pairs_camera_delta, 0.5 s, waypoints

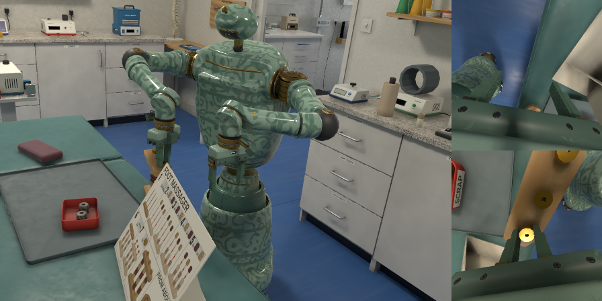R -209 37 1437, -9 92 37, 55 -27 79, 24. L 1 97 1287, -7 93 36, -82 15 -55, 88. Base. Camera 1463, 8 -92 -37

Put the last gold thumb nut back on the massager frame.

R: position x=+2 y=+0 z=+0 rotation rx=-5.2 ry=+56.8 rz=+23.0 grip=-4 | L: position x=+0 y=+0 z=+0 | base forward=+0 left=+0 turn_left=+0.0
